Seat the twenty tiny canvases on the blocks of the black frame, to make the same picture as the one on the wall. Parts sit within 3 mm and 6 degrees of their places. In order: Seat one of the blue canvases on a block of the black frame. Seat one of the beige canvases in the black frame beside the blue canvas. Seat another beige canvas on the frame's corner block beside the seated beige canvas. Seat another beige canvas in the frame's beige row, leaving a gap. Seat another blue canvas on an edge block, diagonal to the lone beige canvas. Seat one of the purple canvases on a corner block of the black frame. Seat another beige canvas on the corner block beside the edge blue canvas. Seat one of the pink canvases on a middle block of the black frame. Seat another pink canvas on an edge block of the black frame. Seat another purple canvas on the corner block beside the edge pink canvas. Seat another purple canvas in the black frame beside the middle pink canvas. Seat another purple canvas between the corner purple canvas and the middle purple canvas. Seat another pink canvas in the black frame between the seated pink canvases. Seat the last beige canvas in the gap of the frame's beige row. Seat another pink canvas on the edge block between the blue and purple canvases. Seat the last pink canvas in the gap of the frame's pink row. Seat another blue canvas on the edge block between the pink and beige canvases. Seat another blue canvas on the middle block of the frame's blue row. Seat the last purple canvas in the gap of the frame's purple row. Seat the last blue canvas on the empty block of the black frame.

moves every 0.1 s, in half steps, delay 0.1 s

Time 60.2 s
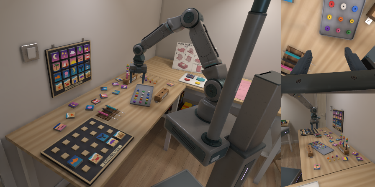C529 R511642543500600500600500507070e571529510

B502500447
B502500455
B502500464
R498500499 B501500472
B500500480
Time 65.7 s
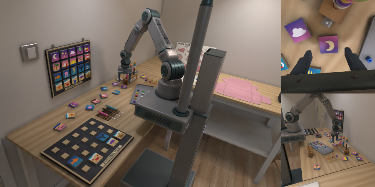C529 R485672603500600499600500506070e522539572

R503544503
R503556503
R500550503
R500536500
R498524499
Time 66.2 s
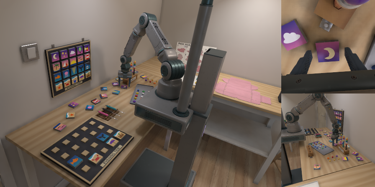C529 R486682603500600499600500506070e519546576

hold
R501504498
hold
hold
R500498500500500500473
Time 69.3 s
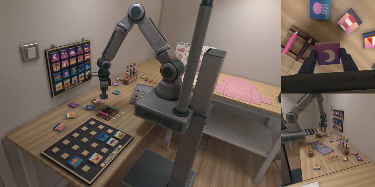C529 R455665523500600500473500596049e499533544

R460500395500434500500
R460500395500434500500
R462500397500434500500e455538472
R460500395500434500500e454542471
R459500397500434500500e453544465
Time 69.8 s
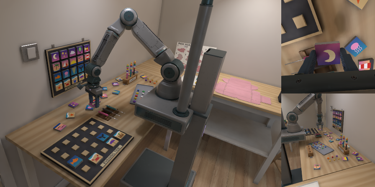C529 R445665496500600500423500564049e488541536

R460500395499434502500e456546460
R460500395499434502500e457548455
R460498395500434500500e458552448
R460498395502434501500e460554445
R462500397500434503500
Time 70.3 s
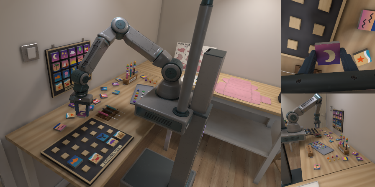C529 R434665468501600500400501509049e476554525

R462500397499434502500
R459500397500434500500
R460500395500434500500
R462500397500434500500
R462502402499436502500
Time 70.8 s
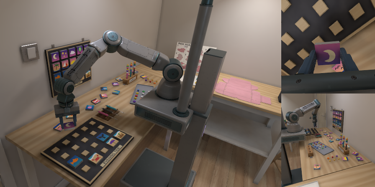C529 R423665441501600500413501451049e468569507

R466504411500442503500
R473510427500452503500e499552431
R480512446499464502500e499548446
R486512467500478500500
R491506482500488500500
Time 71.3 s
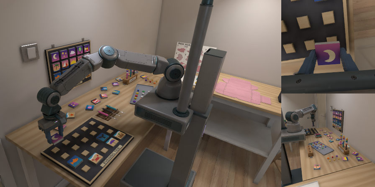C529 R416667420500600500445500416049e466583488

hold
R498500499499498502500
hold
R501500498500500500500
hold
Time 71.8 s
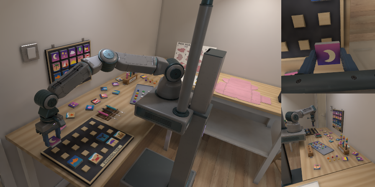C529 R414668418500600500450500413049e466585485

hold
R503520503
R505540504500498500500
R505550504
R502542501
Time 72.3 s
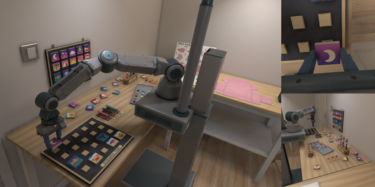C529 R415672418500600500450500413049e466587485

R502534501
R500524500
R502518501
R500514500
R500508500
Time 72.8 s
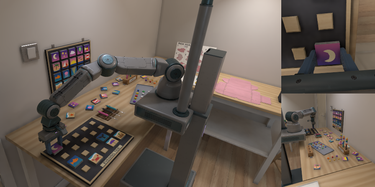C529 R415680418500600500451500413049e466592484

hold
hold
R500500500500500500510
R500500500500500500506
hold
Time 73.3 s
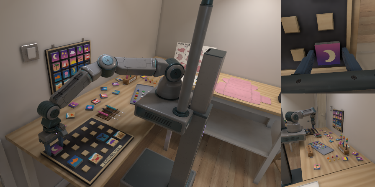C529 R415681418500600500451500413059e466593483

R500500500
hold
hold
hold
R500478500
R500452503
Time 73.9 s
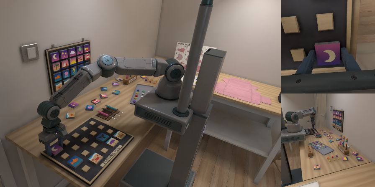C529 R415681418500600500451500413055e466593483

R499426523500506500500e497452529
R497420547500516500515e497440553
R494442584500528500500e495442580
R492474614500536500500e497452600
R491494631500542500500
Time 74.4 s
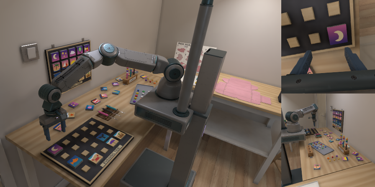C529 R414666430500600500439500421070e465580494

R491498634498542499500
R491498634498542499500
R489500633501544498500
R489500633501544498500e520480585
R490502628500542500500e521486583
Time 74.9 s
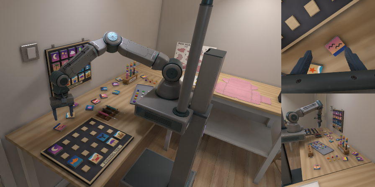C529 R412665465500600500413500450070e468570520

R492514624500538500500
R492528608500534500500
R494548571500524500500
R497558537500512500500
R500550513
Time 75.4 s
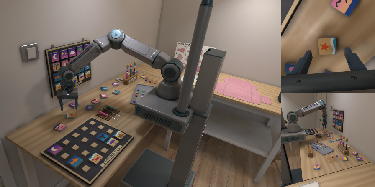C529 R410672491500600500403500477070e472570537

R500530503
hold
R500502500
hold
hold
R501518498
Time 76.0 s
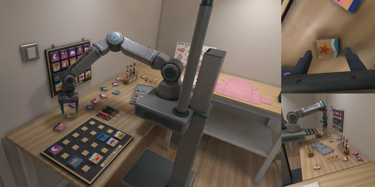C529 R410678492500600500403500478070e471574536

R501534498
R501536498
R500522500
R501510498
hold
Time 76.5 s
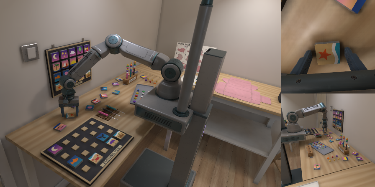C529 R410684492500600500403500478070e469577536

hold
hold
R500498500500500500473
hold
hold
hold
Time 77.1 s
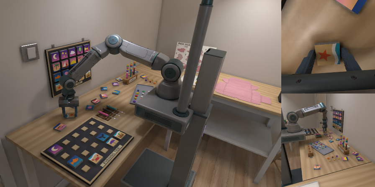C529 R410684491500600500403500478049e469577535

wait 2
R502488501
R502470501e505486507
R504442495500502500500e511470509
R506420487500504500500
R515418463500508500500
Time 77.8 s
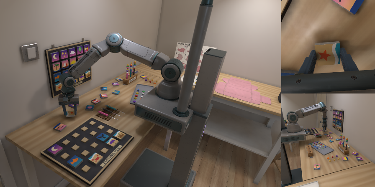C529 R410679491500600500402500478049e471574537

R533440431500514500500
R546466403501520498500
R552486392501524498500
R554496391498524499500
R554500391497524500500e495488435
